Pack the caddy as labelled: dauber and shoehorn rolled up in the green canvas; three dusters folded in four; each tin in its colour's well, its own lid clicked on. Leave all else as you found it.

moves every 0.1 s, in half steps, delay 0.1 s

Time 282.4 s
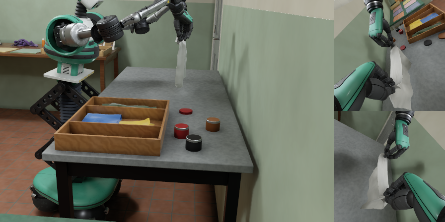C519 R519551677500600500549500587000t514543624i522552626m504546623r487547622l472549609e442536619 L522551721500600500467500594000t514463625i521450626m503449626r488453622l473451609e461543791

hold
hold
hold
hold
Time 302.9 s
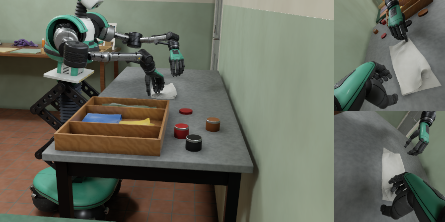C519 R485616665500600500538500593055t515518625i521599626m504576625r487576622l472577609e411559592 L513605729501600500478500598042t515482624i521425625m504424625r487424622l473422609e449569809

R495462518500486500500i500505498
R498468531500484500500e524490510
R500478544500482500500i500502499
R501486550500484500500
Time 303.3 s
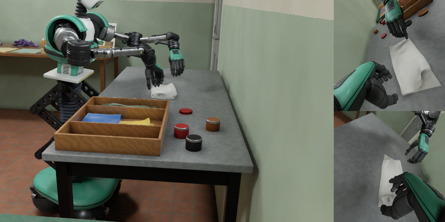C519 R484609671500600500527500596055t515518625i521600626m504576625r487576622l472577609e416558594 L513605729501600500478500598042t515482624i521425625m504424625r487424622l473422609e449569809

R503490549500488500500
R502494540500490500500
R501498529500492500500
R499500516
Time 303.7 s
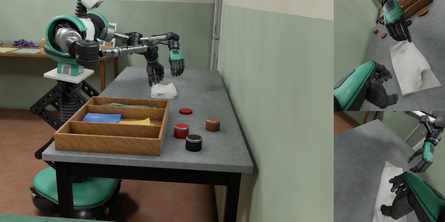C519 R485608680500600500519500598056t515518625i521601626m504576625r487576622l472577609e423559598 L513605729501600500478500598042t515482624i521425625m504424625r487424622l473422609e449569809

hold
hold
hold
R502500506500498500500i500498500 L501502492500502500500
R502500513i500492500 L505504482501506502500
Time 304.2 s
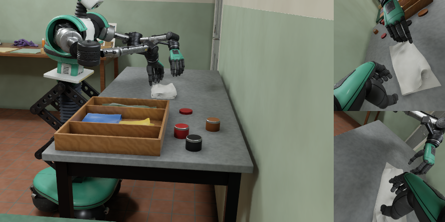C519 R485608681500600500518500598055t515518625i521600626m504576625r487576622l472577609e424559599 L513606728501600500479501598042t515482624i521425625m504424625r487424622l473422609e449569809

R502500520500494500500i500492499 L508506470501510502500
R503502525500492500500 L509508461500512500500
R504504529500492500500i500494499 L507510458500514500500
R504506529500492500500i500489500 L504510458500514500500
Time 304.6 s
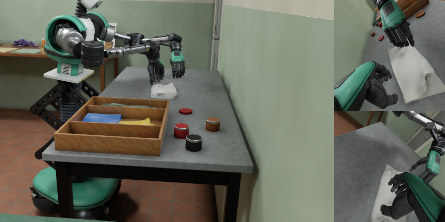C519 R486609686500600500514500599050t515518625i521591625m504576625r487576622l472577609e427560602 L515607721500600500487500599042t515482624i521425625m504424625r487424622l473422609e454570801

R502506528500492500500i500488500 L503510456500512500500
R501506526500492500500i500489500 L500512456500512500500
R503506525500494500500t500508499i500499500m500498500e519496516 L496510456500508500500
R503506525500496500500t500501500i500499500m500500501 L494508457500506500500
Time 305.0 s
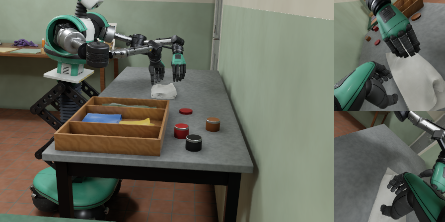C519 R486610693500600500508500600040t515521624i521579625m504575625r487576622l472577609e432561606 L514610710499600500496500600042t515482624i521425625m504424625r487424622l473422609e457571793

R502506523499496498500t500499500i500498500m500500501 L494508457502504499500e511496470
R502510523499496498500m500501500 L494508457502504499500e511494470
R502512523500494500500 L493510456500506500500
R501516519500494500500 L494516460500506500500
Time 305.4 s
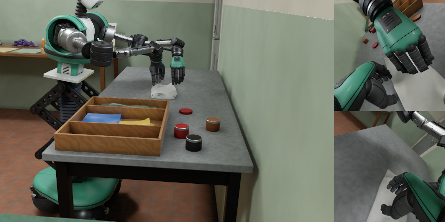C519 R487613698500600500504500600042t515519624i521576625m504575625r487576622l472577609e435562610 L513612701499600501500499600042t515482624i521425625m504424625r487424622l473422609e459571786

R502526513500496500500 L496526473500504500500
R502536506500498500500 L497534490500502500500
R500534503 L499532498
R500524500 L501524502
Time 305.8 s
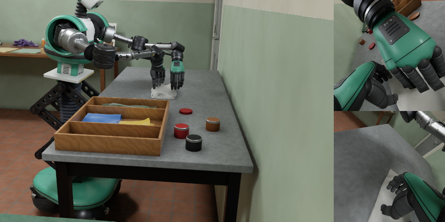C519 R487620699500600499502501600042t515519624i521576625m504576625r487576622l472577609e436565612 L513619698499600501502499600042t515482624i521425625m504424625r487424622l473422609e459573783

R499512498 L500512500
L500504500
hold
hold
hold
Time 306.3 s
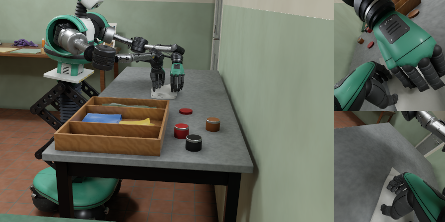C519 R487621699500600499502501600042t515519624i521576625m504576625r487576622l472577609e436565612 L513620698500600501502499600042t515482624i521425625m504424625r487424622l473422609e459574782

hold
R500500500 L498500501
R500502500 L498502501
R500504500 L500504500
R500506500 L500506500
R500506500 L500506500
R498506501 L500506500
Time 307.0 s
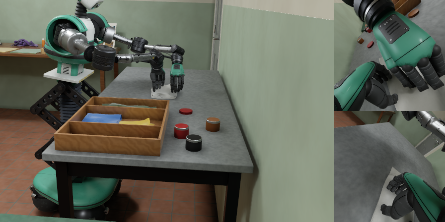C519 R487622699500600499502501600042t515519624i521576625m504576625r487576622l472577609e436566612 L513621698500600501502499600042t515482624i521425625m504424625r487424622l473422609e459575782

R498506501 L500506500
R500506500 L500506500
R500506500 L500508500
Ri501500500 Li500499500
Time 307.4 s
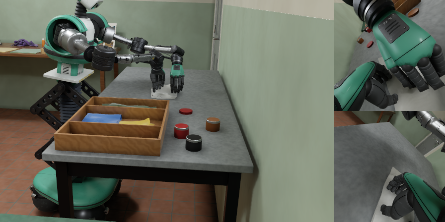C519 R487622699500600500503500600043t515518624i521575625m504575625r487576622l472577609e436566612 L513622698500600501502499600042t515482624i521425625m504425625r487424622l473422609e459575782

Lt500499500
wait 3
Rt500506500i500496500m500495500r500495500l500495500 Lt500494500i500504500m500504500r500505500l500504500
L498506501
Ri500495500m500495500r500495500l500495500 Li500505500m500504500r500505500l500504500
Rt500505500i500496500m500495500r500495500l500495500 Lt500495500i500504500m500504500r500505500l500504500
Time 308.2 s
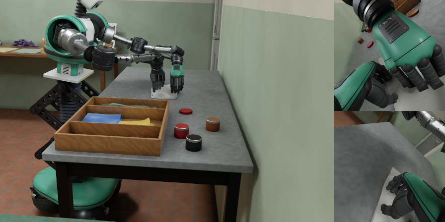C519 R487622699500600500503500600036t515521625i521572625m504571625r487571622l472573609e436566612 L513622698500600501502499600035t515478625i521428625m504428625r487428622l473426609e459575782

Rt500505500i500496500m500495500r500495500l500495500 Lt500495500i500504500m500504500r500505500l500504500
Rt500505500i500495500m500495500r500495500l501495500 Li500505500m500504500r500505500l500504500
Rt500506500m500495500r500495500l501495500 Lt500495500m500504500r500506500l500505500
Rt500506500i500495500m500495500r500495500l500495500 Lt501495500i500505500m500504500r500506500l500505500
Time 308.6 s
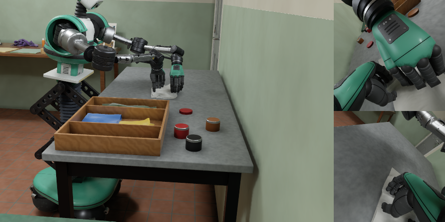C519 R487622699500600499503501600027t515525625i521568625m504565625r487565622l472567609e436566612 L513622698500600501502499600027t514474625i521433625m504433625r487434622l473430609e459575782

Rt500506500i500495500m500495500r500495500l500495500 L501508502t501494500i500505500m500504500r500506500l500506500
R499504498t501507500i500495500m500495500r500495500l500495500 Lt500495500i500505500m500504500r500506500l500506500
Rt501507500i500494500m500495500r500495500l500495500 Lt500494500i500505500m500504500r500506500l500506500
R500506500t501507500i500494500m500495500r500495500l500495500 Lt500494500i500505500m500504500r500506500l500506500
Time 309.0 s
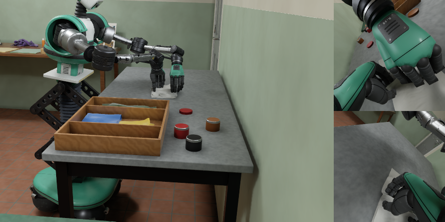C519 R487622699500600499502501600016t514531625i521563626m504559625r487559622l472561609e436566612 L513622698500600501502499600016t515469625i521438625m504438625r487442622l473438610e459575782

Rt500507499i500494500m500495500r500495500l500495500 L500506500t500494499i500505500m500504500r500506500l500506500
Rt500508499i500494500m500495500r500495500l500495500 Lt500494499i500505500m500505500r501506500l500506500
Rt501508499i500493499m500494499r500495500l500495500 Lt500494500i500506500m500505500r501506500l500506500
Rt501502499i500493499m500494499r500494500l500495500 L501508502t500496500i500506500m500505500r500505500l500506500
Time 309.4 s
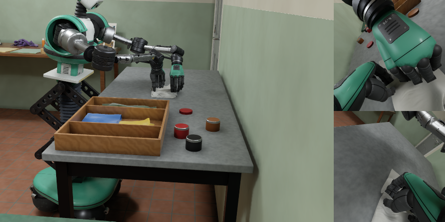C519 R487622699500600500502500600006t514535625i521557626m504555626r487553622l472554609e436566612 L513622698500600501502499600004t515462624i521443626m504443625r487449622l472445610e459575782

Ri500493499m500494499r500494500l500495500 Lt500495500i500507499m500505500l500505500
Ri500493499m500494499 Lt500492499i500502499m500505500
R500506497t501505499m500497500 L502508503t500495500m500506500
Rt502517495i499493497m500497498 Lt500497499m500507499
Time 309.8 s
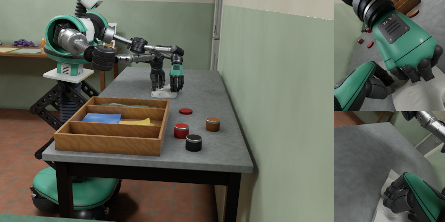C519 R487622699500600500502500600003t514533625i522551626m504550626r487548623l472549609e436566612 L513621698500600501502499600001t515461626i521444626m504446626r487453622l472451610e459575782

Rt504530489i498487494m501493496 Lt501489496i500508498m500504498
Rt505539482i497483491m501490494 L502508503t502476490i499515495m501506496
Rt505538483 Lt504465483i498520492m501509494
Ri497483492m501489494 Lt504463482i498521491
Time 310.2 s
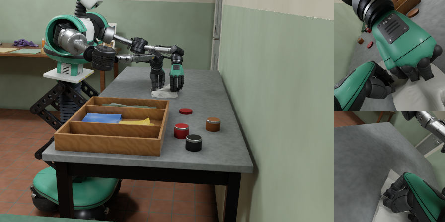C519 R487622699500600500502500600000t514535625i522550626m504551626r487549623l472549609e436566612 L513622698500600501502499600000t515461625i522446626m504448626r487453622l472451610e459575782

Li496520491
Rt505536483 Li494519491m501510495
Li497521491
hold
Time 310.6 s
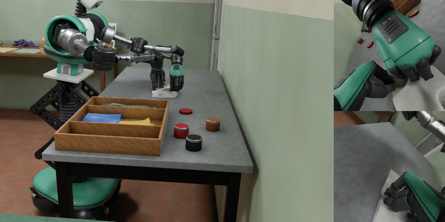C519 R487622699500600499502501600000t514536625i521551626m505552626r486549623l472549609e436566612 L513622698500600501502499600000t516459625i522445626m503448626r487453622l472451610e459575782

L503508500
hold
L504508502i500522490
hold
hold
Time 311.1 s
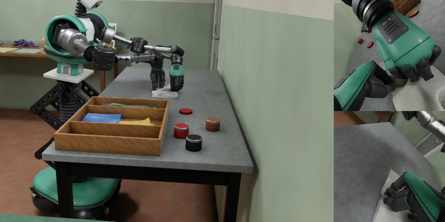C519 R487622699500600500502500600000t514536625i521551626m505552626r486549623l472549609e436566612 L513622698500600501502499600000t515459625i521445627m503448626r487453622l472451610e459575782

L501506502
hold
hold
L502508503
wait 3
R499496498498500501500 L501496502
R499482498 L501482502
R497466500 L501464502502502499500
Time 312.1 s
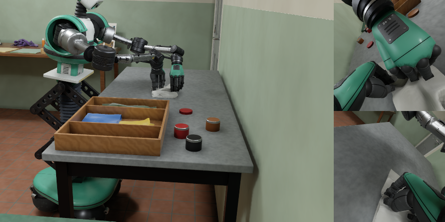C519 R487621699500600499502501600000t514536625i521551626m505552626r487549623l472549609e436565612 L513621698499600501502499600000t516459625i521445627m503448626r487453622l472451610e459575782

R497452500 L498450501
R496446501 L497442500
R496446501498502501500 L498442501500502500500
R498446501 L500444500
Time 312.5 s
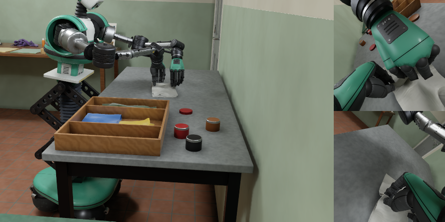C519 R487611699500600499502501600000t514537625i521551626m505552626r487549623l472549609e436561611 L512610698500600502503498600000t516458625i521445627m503448626r487453622l472451610e460570783

R498448501 L500446500500504500500
R498446501501502502500e503474498 L499444498
R497446502501504502500 L499444498500502500500
R497444502 L499442498500502500500e508470497
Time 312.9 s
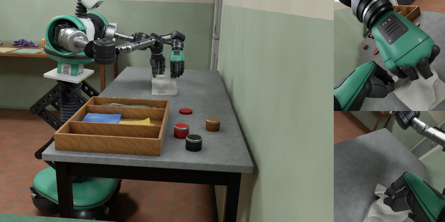C519 R487599699499600499504501600000t514537625i521551626m505552626r487549623l472549609e437556611 L512599698500600502505498600000t516458625i521445627m503448626r487453622l472451610e462566782

R497446502500502500500 L499444498500504500500e507468495
R498446501 L499444498
R496446501498502501500 L499444498
R497444502 L497444500500502500500
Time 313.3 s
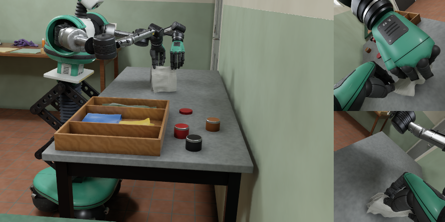C519 R487588699499600499506501600000t514537625i521551626m505552626r487549623l472549609e438552611 L512587698500600502506498600000t516458625i521445627m503448626r487453622l472451610e463559781

R498444501500502500500 L497444500
R498446501 L499444498500502500500
R498448501500502500500e502472503 L499448498500502500500
R498456501 L499456498
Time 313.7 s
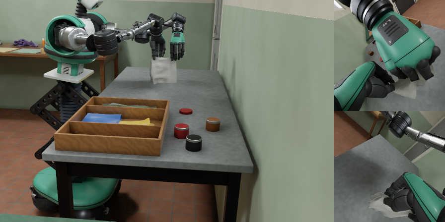C519 R486574700499600499507501600000t514537625i521551626m505552626r487549623l472549609e439547612 L512574698500600502508498600000t516458625i521445627m503448626r487453622l472451610e464554779

R498468501500502500500 L500468500500502500500
R498484501 L500484500
L500494500
hold
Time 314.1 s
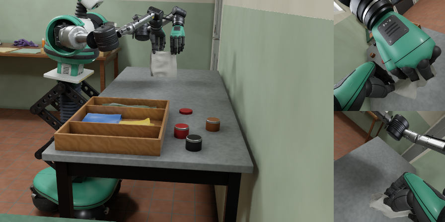C519 R486570700499600499508501600000t514537625i521551626m505552626r487549623l472549609e439545613 L512570698500600502508498600000t516458625i521445627m503448626r487453622l472451610e464552778

hold
hold
hold
hold
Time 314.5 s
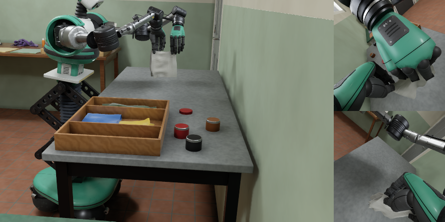C519 R486570700499600499508501600000t514537625i521551626m505552626r487549623l472549609e439545613 L512570698500600502508498600000t516458625i521445627m503448626r487453622l472451610e464552778

hold
B500497500
B499492500
B499487500
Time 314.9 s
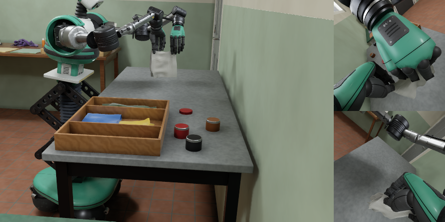C519 R486570700499600498508502600000t514537625i521551626m505552626r487549623l472549609e439545611 L512570697500600502508498600000t516458625i521445627m503448626r487453622l472451610e464552776

B499482500
B498477500
B498472500
B498468500
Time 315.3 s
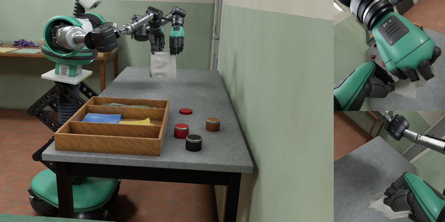C519 R485570691499600499508502600000t514537625i521551626m505552626r487549623l472549609e437545602 L510570689500600502508498600000t516458625i521445627m503448626r487453622l472451610e462552767

B497464500
B496460500
B497455500
B497451500
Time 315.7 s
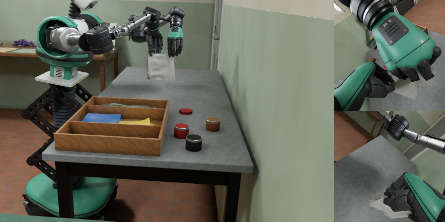C519 R482570675499600498508502600000t514537625i521551626m505552626r487549623l472549609e435545585 L507570673500600502508498600000t516458625i521445627m503448626r487453622l472451610e460552750

B496448500
B496446500
B496443500
B495441500
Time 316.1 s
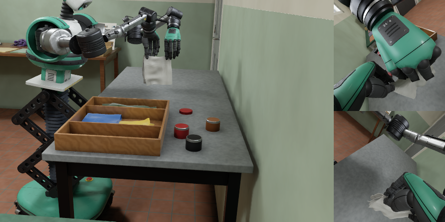C519 R479570653499600499508501600000t514537625i521551626m505552626r487549623l472549609e431545562 L504570650500600502508498600000t516458625i521445627m503448626r487453622l472451610e456552727

B495439500
B495437500
B495436500
B495436500
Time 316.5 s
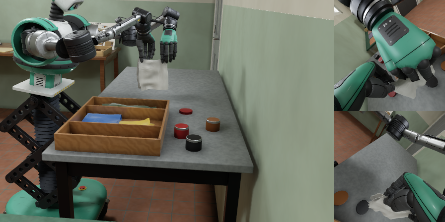C519 R474570626499600499508501600000t514537625i521551626m505552626r487549623l472549609e427545536 L499570624500600502508498600000t516458625i521445627m503448626r487453622l472451610e452552701

B495435499
B495435499
B495436500
B496438500
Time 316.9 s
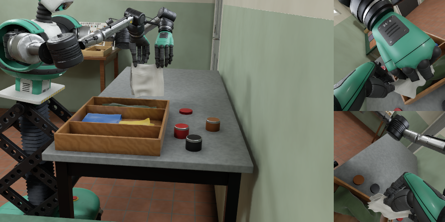C519 R470570599499600499508501600000t514537625i521551626m505552626r487549623l472549609e422545508 L495570596500600502508498600000t516458625i521445627m503448626r487453622l472451610e447552673

B496439500
B496440500
B495442500
B495445500
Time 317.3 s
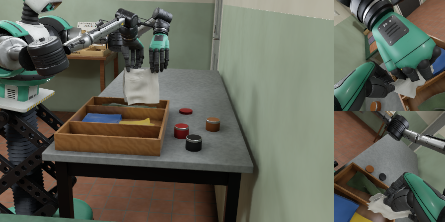C519 R465570570499600499508501600000t514537625i521551626m505552626r487549623l472549609e418545483 L490570567500600502508498600000t516458625i521445627m503448626r487453622l472451610e443552648

B496448500
B497451500
B497455500
B497459500
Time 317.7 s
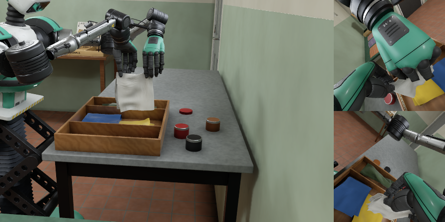C519 R462570551500600499508501600000t514537625i521551626m505552626r487549623l472549609e414545462 L487570549500600502508498600000t516458625i521445627m503448626r487453622l472451610e440552627

B497463500
B497467500
B498472500
B498477500
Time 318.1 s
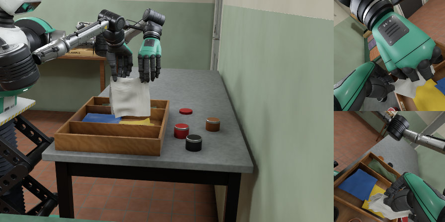C519 R459570536499600499508501600000t514537625i521551626m505552626r487549623l472549609e412545448 L485570533500600502508498600000t516458625i521445627m503448626r487453622l472451610e437552612

B499481500
B499486500
B499492500
hold
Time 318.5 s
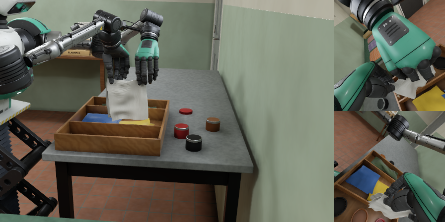C519 R458570528499600499508501600000t514537625i521551626m505552626r487549623l472549609e411545441 L484570526500600502508498600000t516458625i521445627m503448626r487453622l472451610e436552606

hold
hold
hold
hold
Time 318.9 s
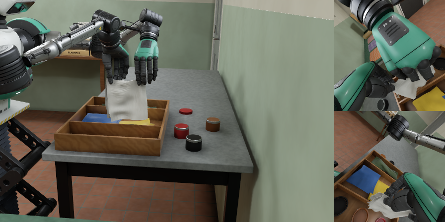C519 R458570529499600499508501600000t514537625i521551626m505552626r487549623l472549609e411545442 L483570527500600502508498600000t516458625i521445627m503448626r487453622l472451610e436552606

hold
hold
hold
hold
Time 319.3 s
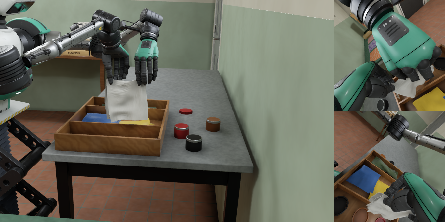C519 R458570528499600499508501600000t514537625i521551626m505552626r487549623l472549609e411545441 L483570526500600502508498600000t516458625i521445627m503448626r487453622l472451610e436552606

hold
hold
hold
hold
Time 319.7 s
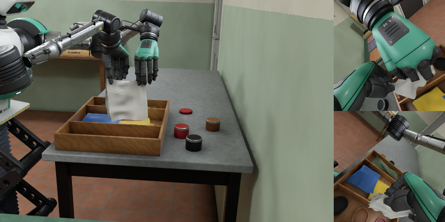C519 R458570528499600499508501600000t514537625i521551626m505552626r487549623l472549609e411545442 L483570526500600502508498600000t516458625i521445627m503448626r487453622l472451610e436552606

hold
hold
hold
hold
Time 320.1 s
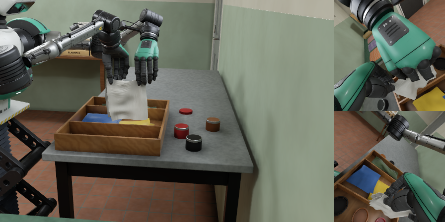C519 R458570528499600499508501600000t514537625i521551626m505552626r487549623l472549609e411545442 L483570526500600502508498600000t516458625i521445627m503448626r487453622l472451610e436552606

hold
hold
hold
hold
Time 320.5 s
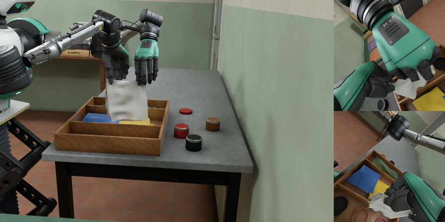C519 R458570528499600499508501600000t514537625i521551626m505552626r487549623l472549609e411545442 L483570526500600502508498600000t516458625i521445627m503448626r487453622l472451610e436552606

R502508496 L502508496
R503518490 L503518490
R505530487500502500500 L506530488
R506538488 L508536487498502501500
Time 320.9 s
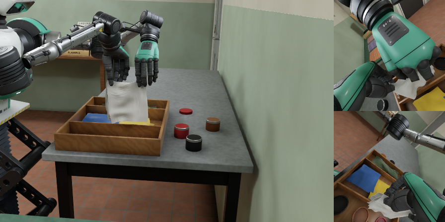C519 R459573527500600499508501600000t514537625i521551626m505552626r487549623l472549609e410547440 L484572525500600502508498600000t516458625i521445627m503448626r487453622l472451610e436553605

R505544497 L505542494
R502542506 L503542505
R501534522502500499500 L502534523502500499500
R501522533503500498500 L503522535503500498500
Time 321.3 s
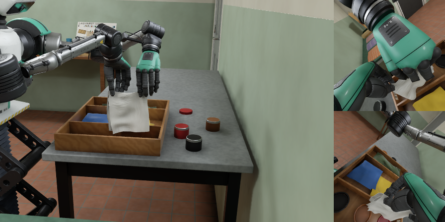C519 R460582527500600499509501600000t514537625i521551626m505552626r487549623l472549609e410551440 L485581525500600502509498600000t516458625i521445627m503448626r487453622l472451610e436558606

R503514542504500499500 L503514542
R502510545504502499500e518500522 L504510544503500500500
R502510545504502499500e516498523 L505510545504500499500e494500529
R502510545504500499500 L504512544504500499500e494498529
